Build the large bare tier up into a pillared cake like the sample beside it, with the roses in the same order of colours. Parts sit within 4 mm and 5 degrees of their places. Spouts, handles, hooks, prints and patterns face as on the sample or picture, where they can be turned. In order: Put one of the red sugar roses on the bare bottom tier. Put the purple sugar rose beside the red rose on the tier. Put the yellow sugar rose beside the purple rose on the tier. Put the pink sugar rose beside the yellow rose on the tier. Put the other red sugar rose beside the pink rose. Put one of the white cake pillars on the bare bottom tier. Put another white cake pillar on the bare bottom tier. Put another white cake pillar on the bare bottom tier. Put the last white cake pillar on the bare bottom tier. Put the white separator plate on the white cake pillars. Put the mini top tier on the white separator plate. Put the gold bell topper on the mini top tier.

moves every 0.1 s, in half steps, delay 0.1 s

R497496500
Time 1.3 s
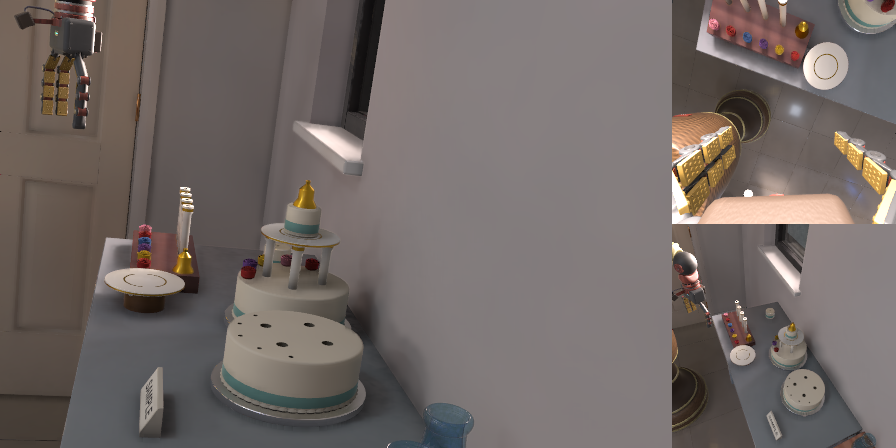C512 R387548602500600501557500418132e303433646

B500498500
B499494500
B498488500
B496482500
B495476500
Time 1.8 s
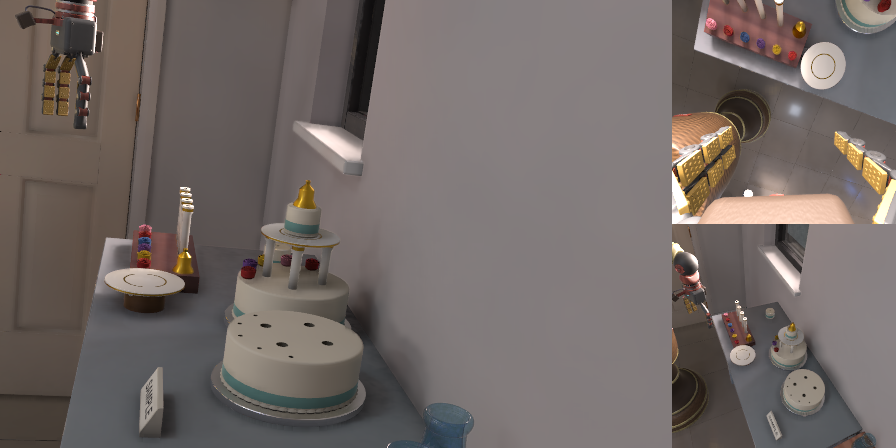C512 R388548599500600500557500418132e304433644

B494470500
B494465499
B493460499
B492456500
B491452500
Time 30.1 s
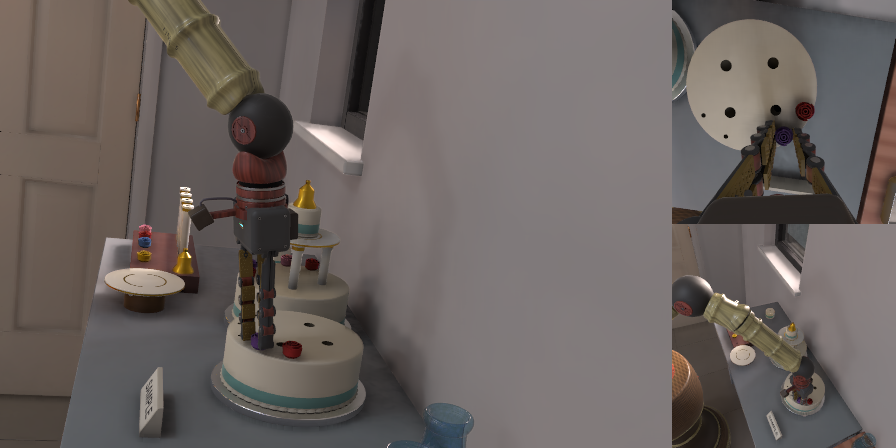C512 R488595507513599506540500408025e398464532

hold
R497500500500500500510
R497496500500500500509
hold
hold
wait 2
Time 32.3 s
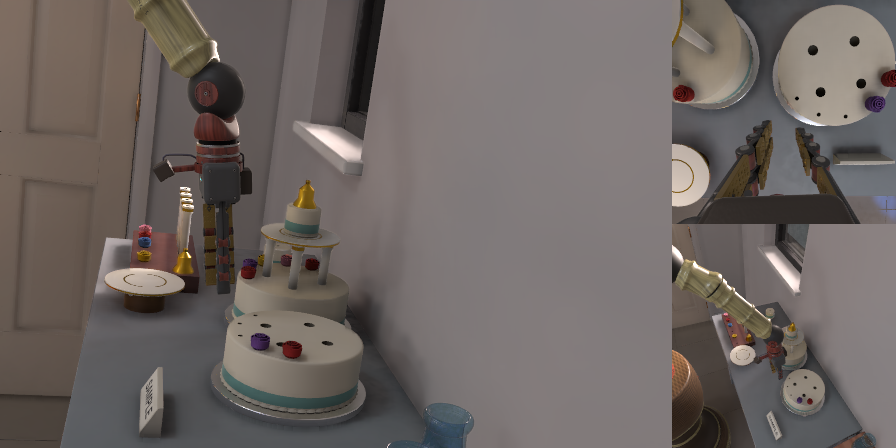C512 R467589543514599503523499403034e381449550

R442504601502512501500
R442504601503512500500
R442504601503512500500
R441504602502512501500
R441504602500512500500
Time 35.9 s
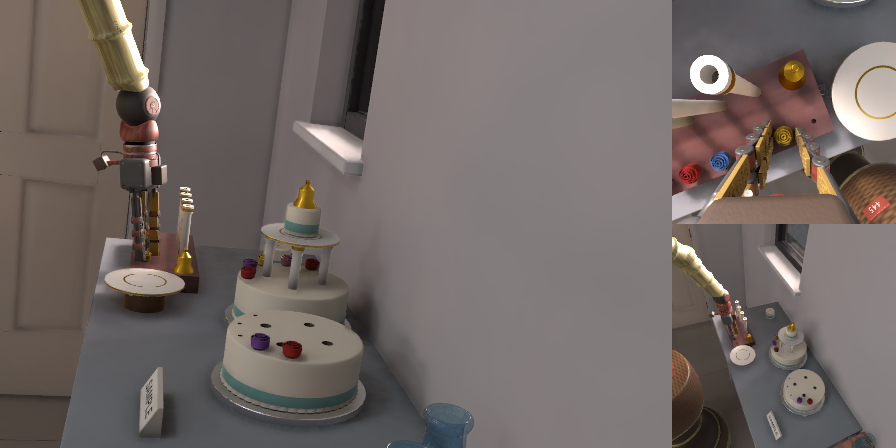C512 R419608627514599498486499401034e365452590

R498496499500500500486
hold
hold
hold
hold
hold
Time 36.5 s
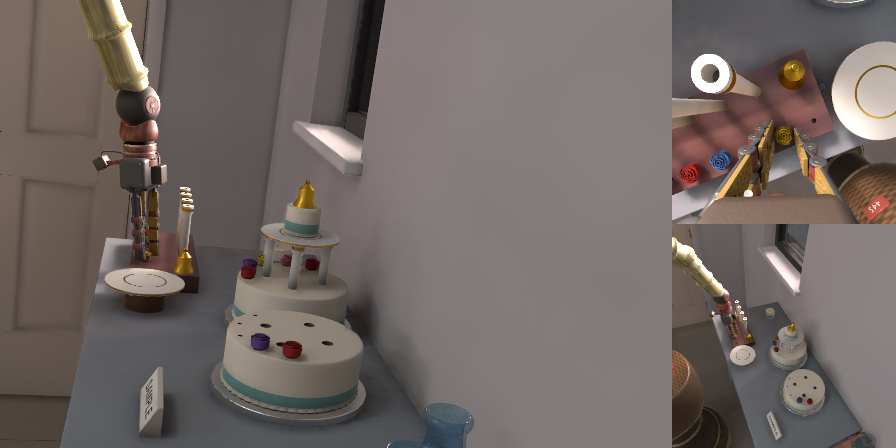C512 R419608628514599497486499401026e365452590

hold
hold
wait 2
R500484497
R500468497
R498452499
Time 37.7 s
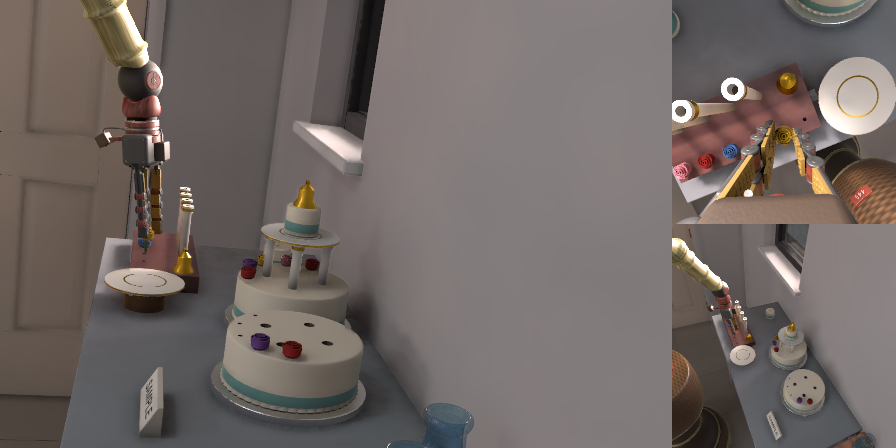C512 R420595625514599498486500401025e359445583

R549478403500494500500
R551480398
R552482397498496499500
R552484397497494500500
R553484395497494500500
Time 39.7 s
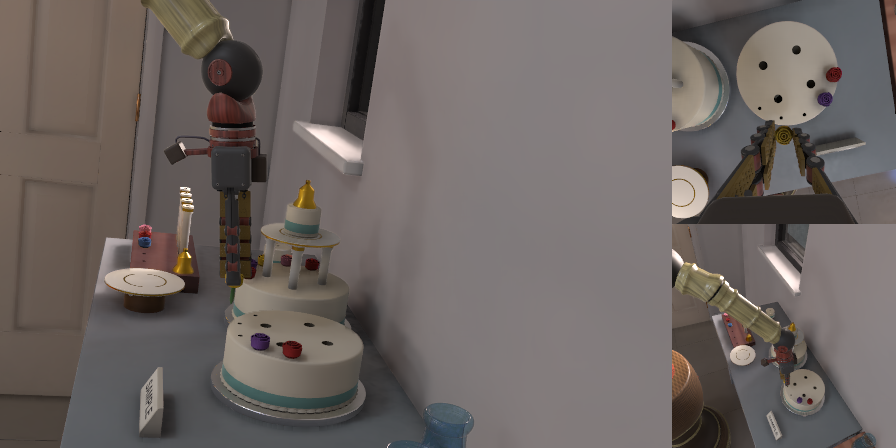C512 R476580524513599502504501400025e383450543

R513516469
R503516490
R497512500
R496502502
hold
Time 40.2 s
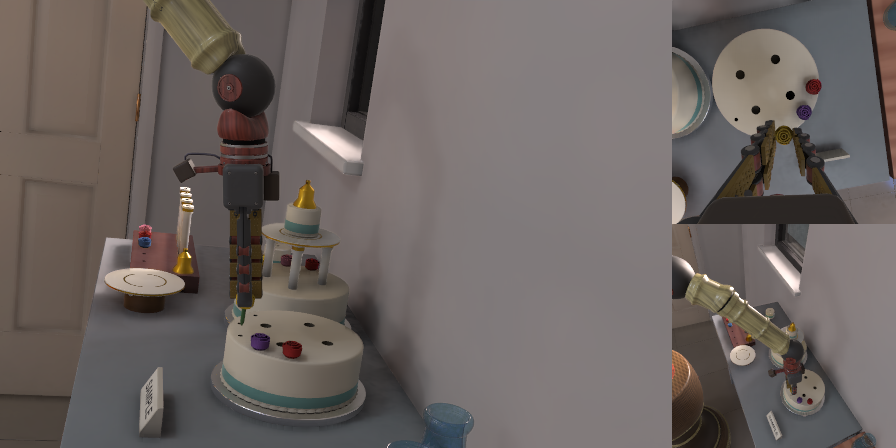C512 R480584516513599501506501400025e388454539

hold
hold
hold
R497496503
R495496503
R495496503
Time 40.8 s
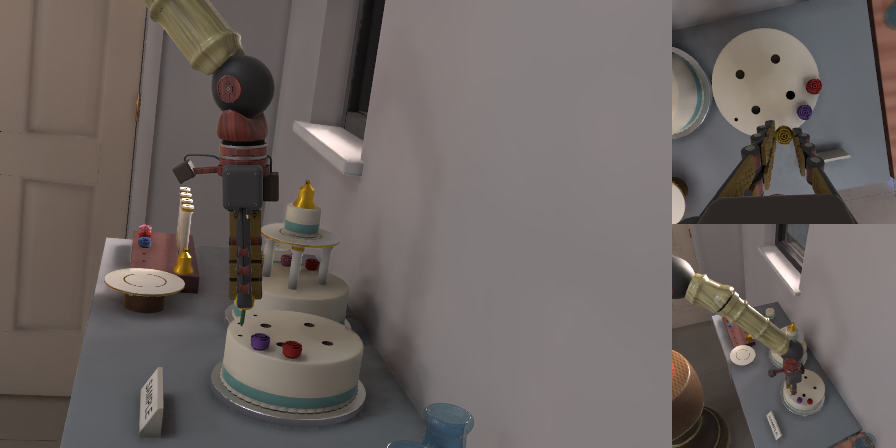C512 R480584516513599501506501400025e388454539

Re510490498
hold
R497496500
R497498500
R498502499
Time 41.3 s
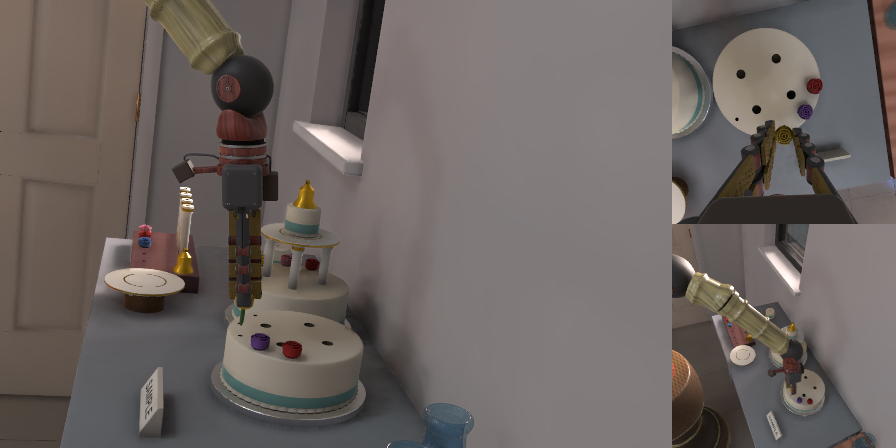C512 R480584516513599501506501400025e388453539

R501506498
R500512500
R499516502
R496520502500500497500
R497518500
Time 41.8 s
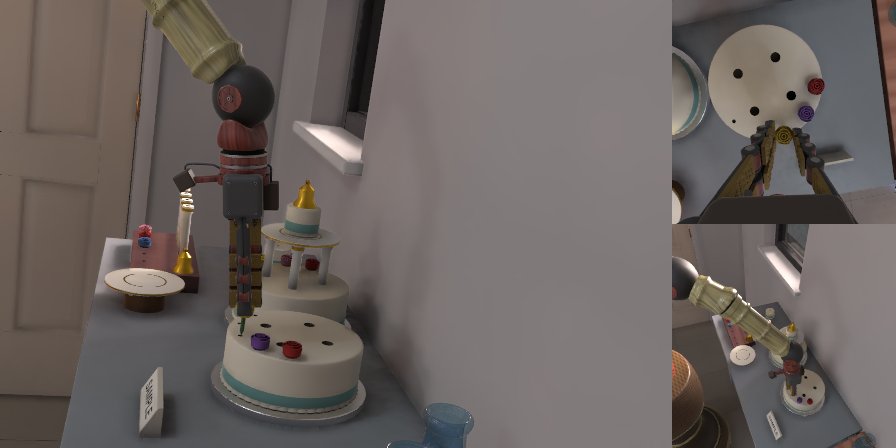C512 R480588516513599501506501400025e390455539

R494516500
R497516500
R497520500
R497522500
R496522502
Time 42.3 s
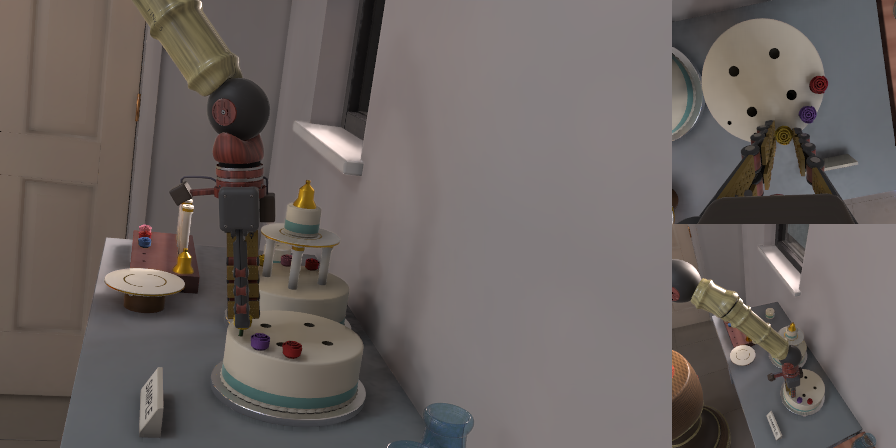C512 R480592516514599501506500400025e392456538

R495518503
hold
R496504502
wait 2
R497498500502500501510
R497496500502500501509
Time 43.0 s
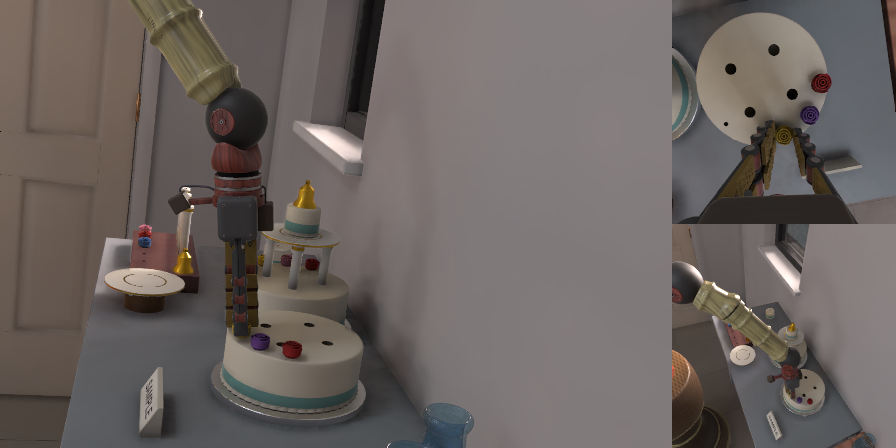C512 R480595516514599501506500400025e393457538

hold
hold
hold
hold
hold
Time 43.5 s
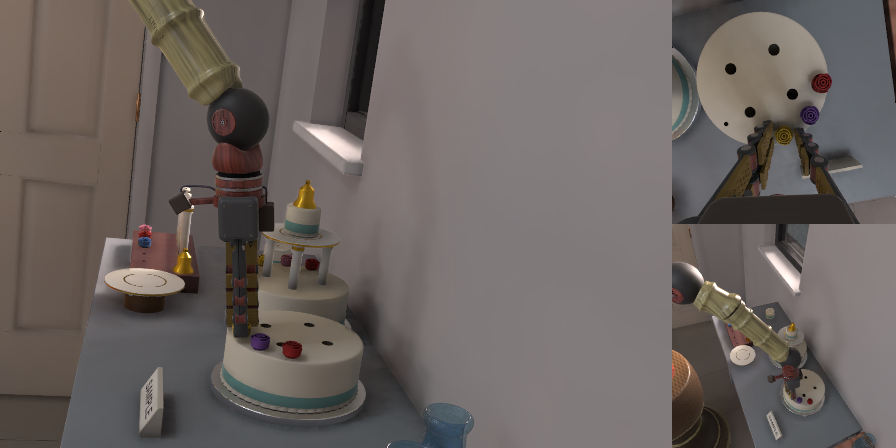C512 R480595516514599502506501400034e393458538

hold
R497482500
R496468502
R493460508498498499500
R486464519500496500500
R472472545500494500500
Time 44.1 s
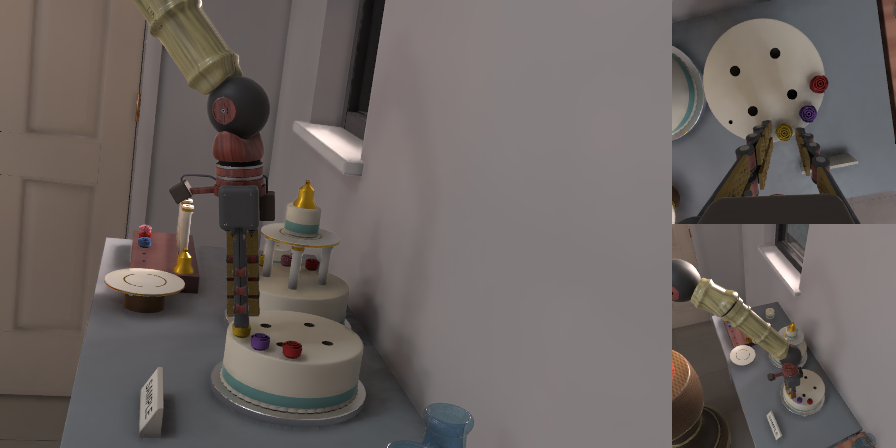C512 R479590516514599501506501400034e390455539

R456482570500492500500
R441494589500488500500
R438498597500488500500
R436502598500488500500
R438504600502488501500
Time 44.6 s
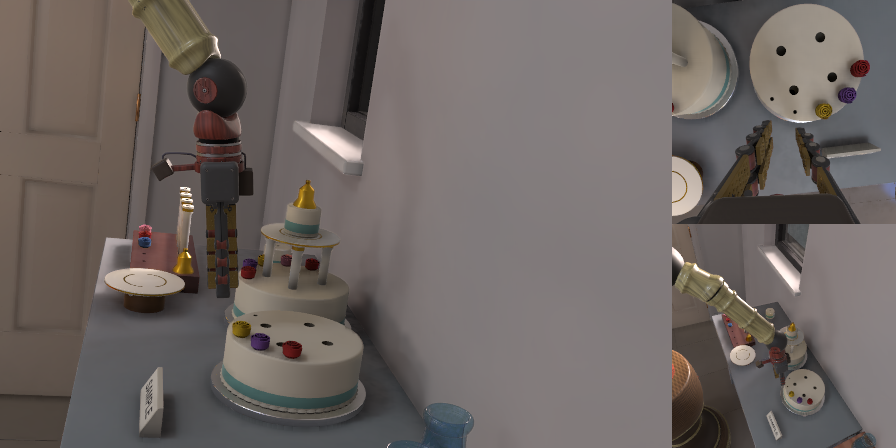C512 R468587534514599502514500401034e381448547

R438504600502486501500
R439502601502486501500
R439502601502486501500
R441502602502488501500
R442504604502488501500
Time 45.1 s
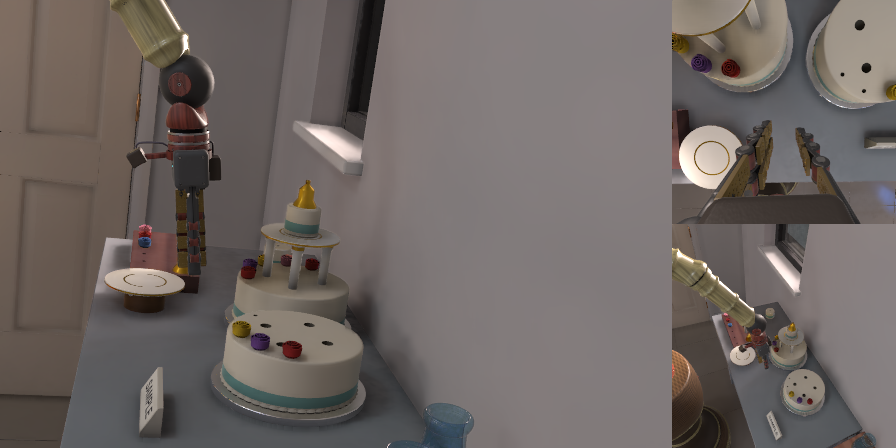C512 R453588560514599503526499403034e371444558

R444504605503488500500
R447504605503488500500
R448502606503486500500
R453502607502486501500
R453504607502486501500
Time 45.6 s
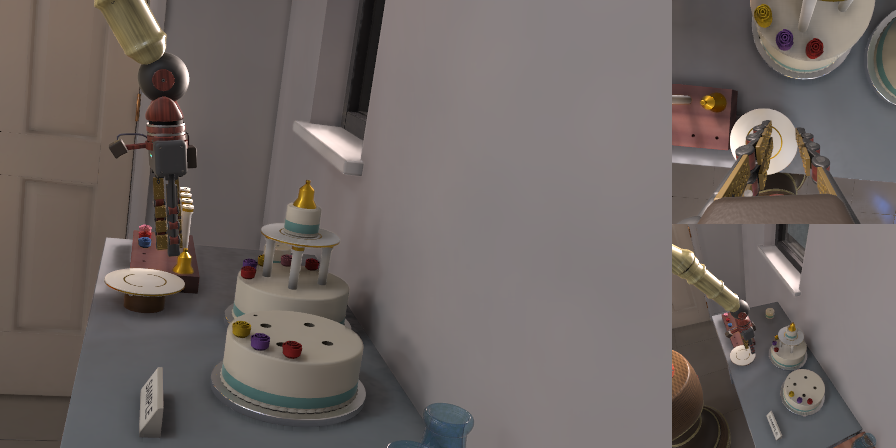C512 R439590587514599504536499407034e363442567

R456504610502488501500
R457502611503488500500
R460502611504488501500
R461502609504486501500
R463504611502486501500
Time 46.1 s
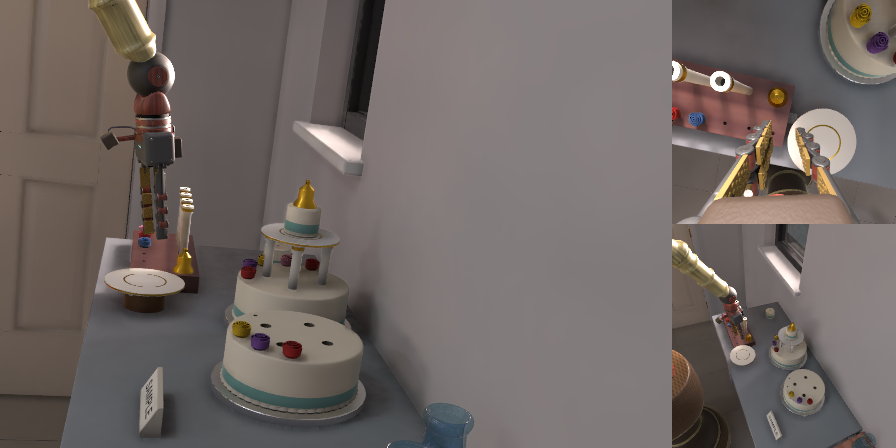C512 R427591615513599505546499411034e360442577

R466504613502486501500
R469502613504488501500
R470502611504488501500
R470502611502488501500
R469502613502486501500
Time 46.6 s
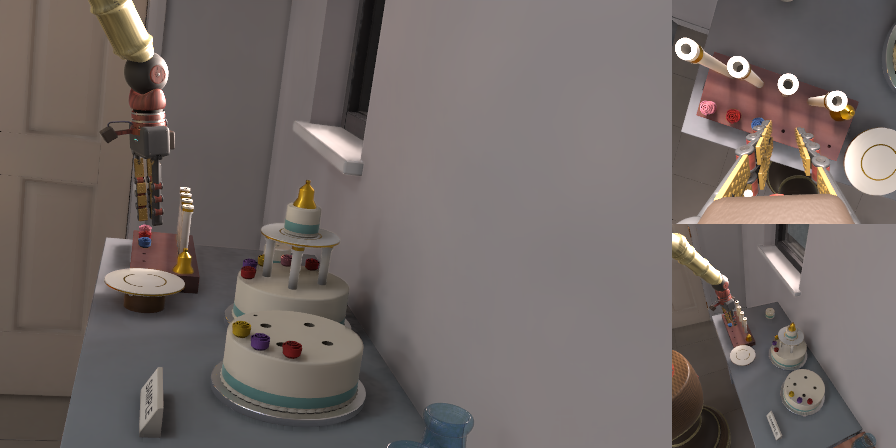C512 R418593644512599507556499417034e360445589

R470504611503486500500
R473508608503488500500
R477514591503490500500
R482520569503492503500
R489522538503494503500
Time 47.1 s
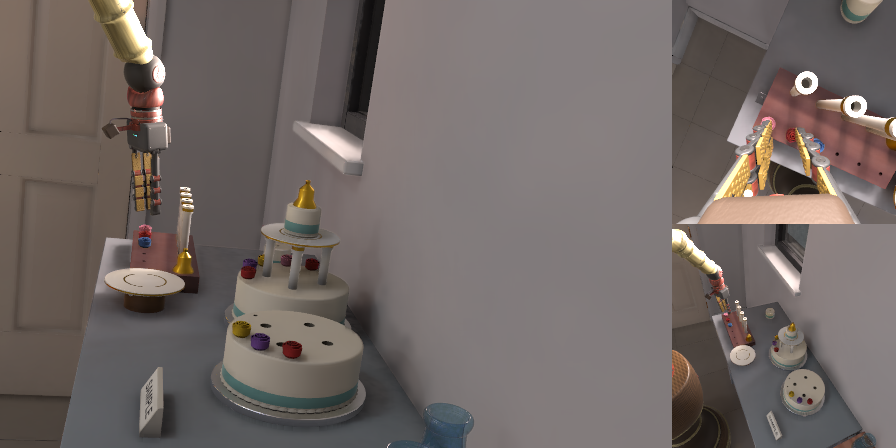C512 R410596671511599508565498424034e361451605

R497520513
R500512500
hold
R500498497501500498500
hold
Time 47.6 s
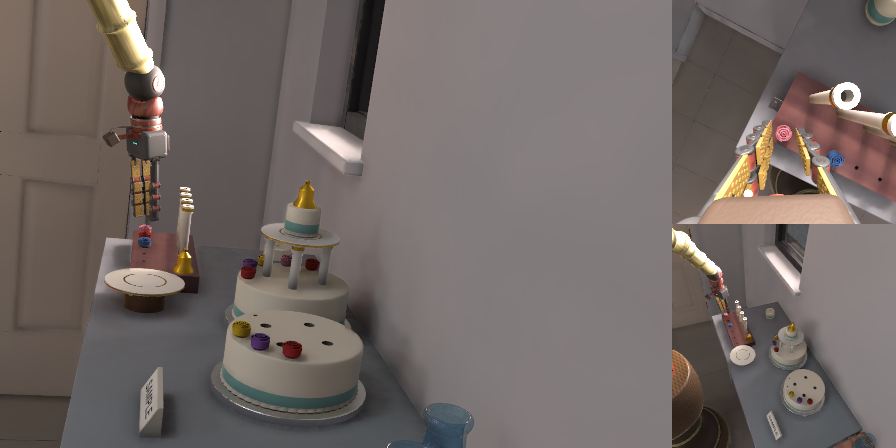C512 R409600677510599509567500425034e362455609

hold
hold
hold
R501496496
R502496494
hold
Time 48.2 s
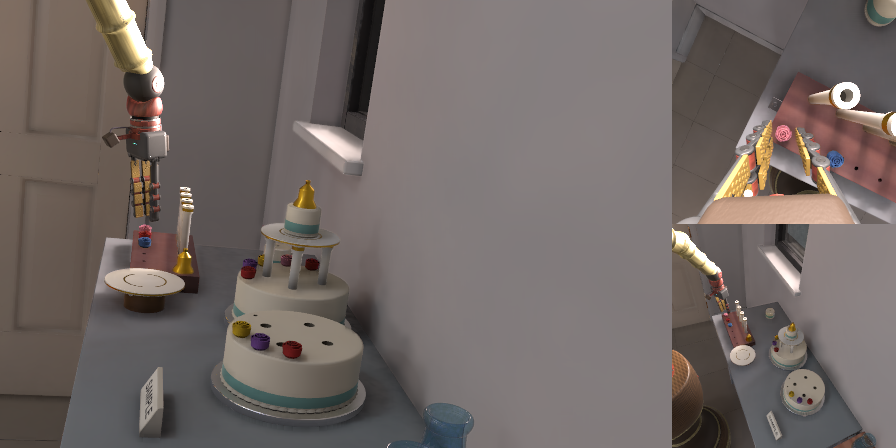C512 R409601676511599509567500425034e362455609

hold
R500496497
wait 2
R495498496
R491500495
R491502495
R494506498
R498516499
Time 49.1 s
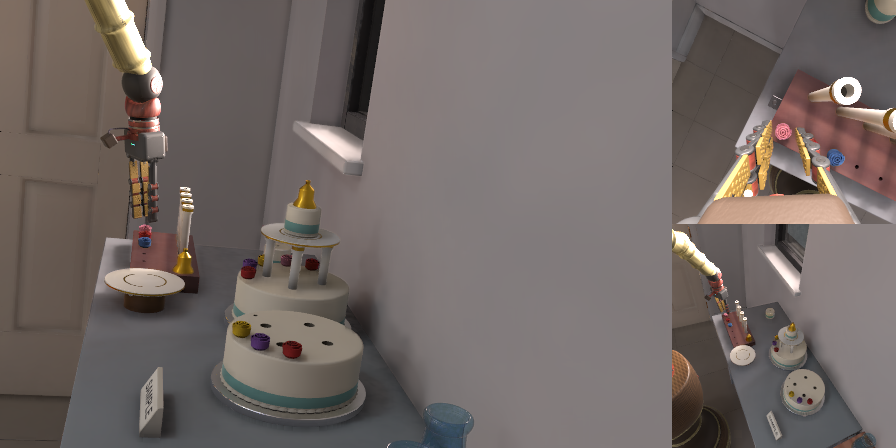C512 R408601676511599509567500425034e362455609

R500524497
R500528497
R500522497
hold
hold
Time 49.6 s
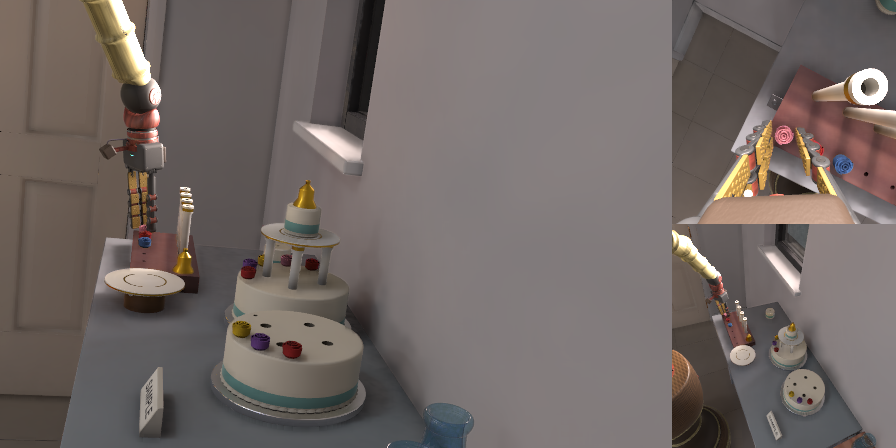C512 R408607676511599509567500425034e364458612

R498496496500500500486
R498496496
hold
hold
hold
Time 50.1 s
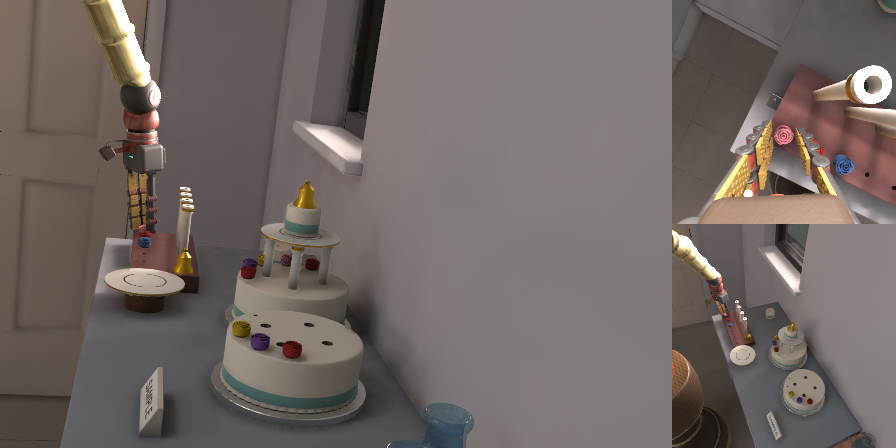C512 R408608676511599509567500425033e364458612

R500496497
hold
hold
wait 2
R500484497
R500468497
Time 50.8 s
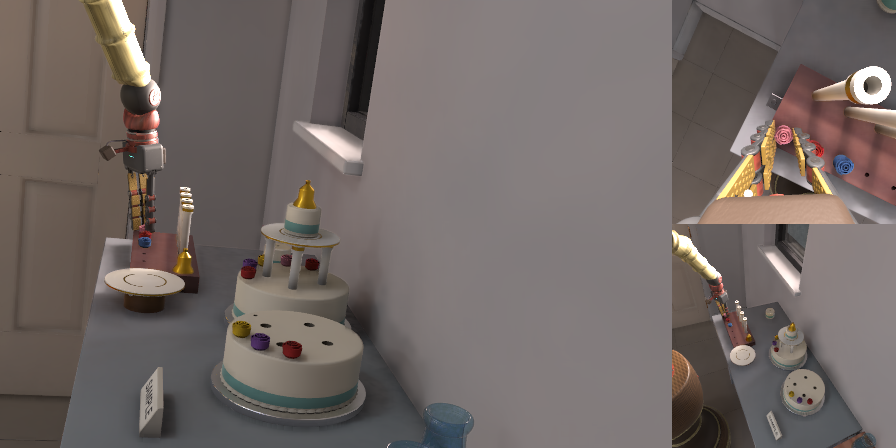C512 R408608676511599509567500425025e364458612

R500446497
R500436494
R505432478
R511438457500498500500
R520450428500496500500
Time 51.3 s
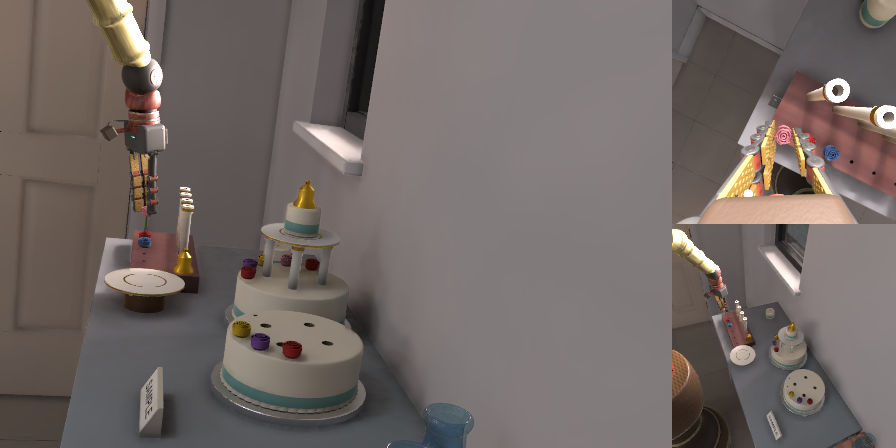C512 R408595674511599509567500426025e360452606

R528462403500496500500
R532476390499496502500
R531484387
R533490388497496500500
R533492388498496499500
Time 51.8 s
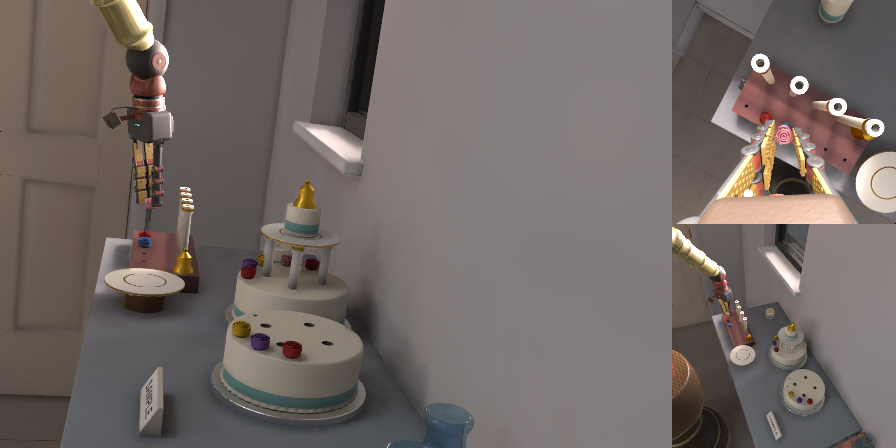C512 R415587651510599510569501428025e358444589

R534492387498496499500
R534490387
R537490387497496500500
R540490389497496500500
R541492391497496500500
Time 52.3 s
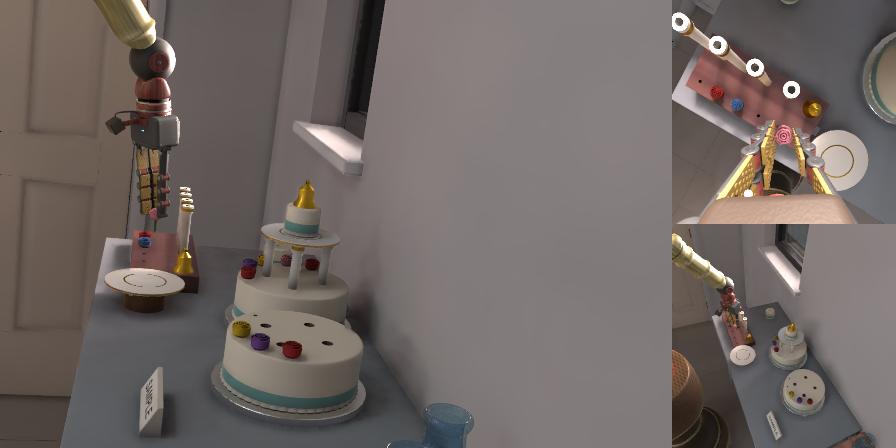C512 R425585623509599511572501430025e356441576

R544490390498496499500
R546490392
R549490391498498499500
R550492393497496500500
R553490395497496500500
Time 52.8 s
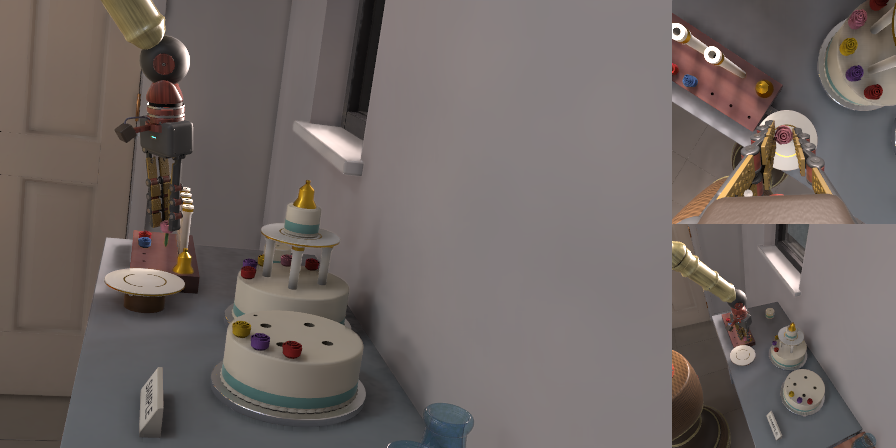C512 R436583596509599512574501433025e359440567

R555490397496496499500
R555490397497496497500
R556490398498496499500
R558490399
R562490400497496500500
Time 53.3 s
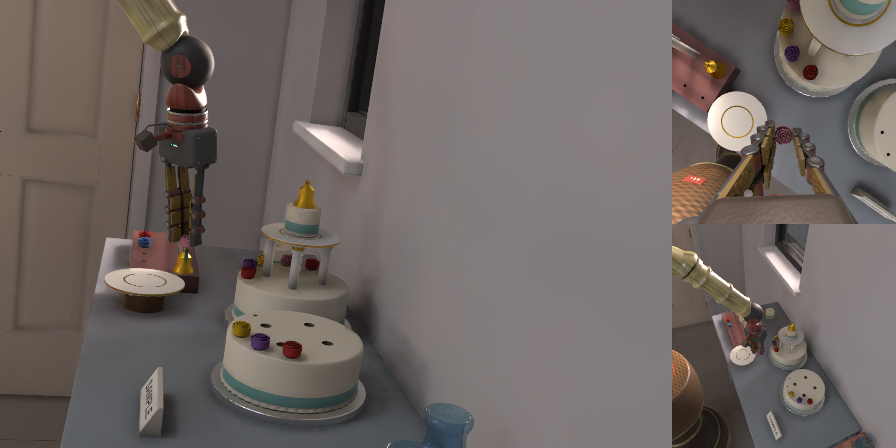C512 R450581569509599512577501436025e366442559

R562492400
R562490403498496499500
R561490405498496499500
R561492405
R558496408498498499500
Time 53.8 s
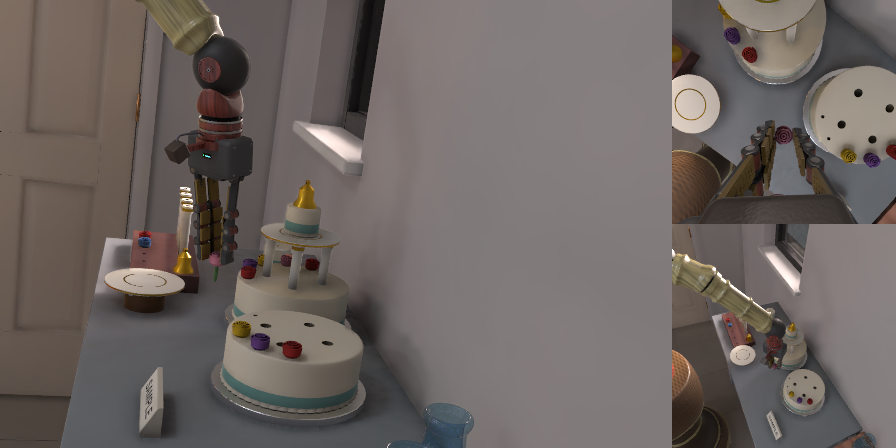C512 R467579544508599512579501439025e378447549

R550504424498498499500
R535512443498498499500
R518518470497498497500
R503520490
R499512502
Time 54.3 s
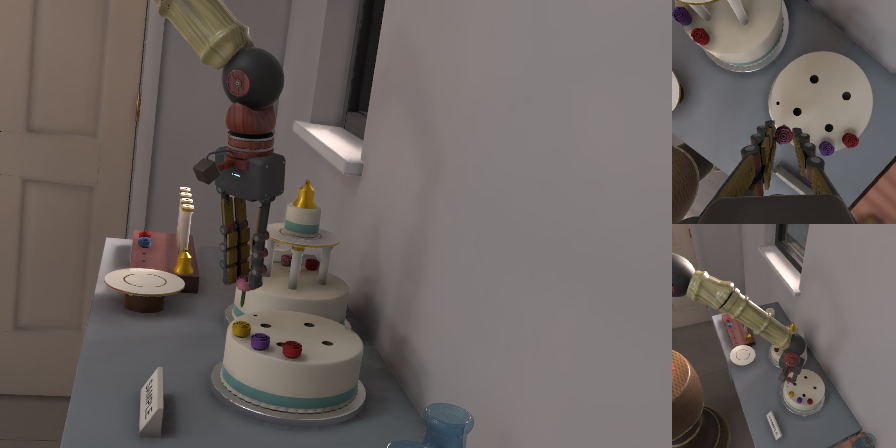C512 R479582527508599512580501440025e388454541

hold
hold
hold
hold
hold
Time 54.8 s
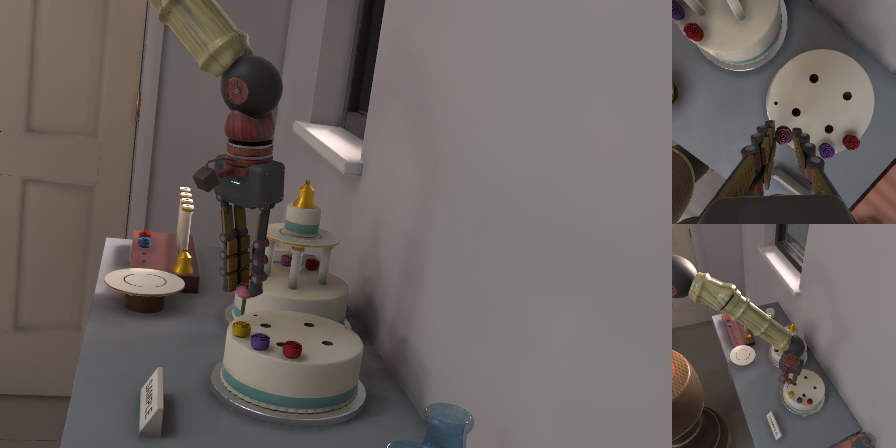C512 R479584527508599511580500440025e389454541

R495496503
hold
R495496503
hold
hold
R497506500
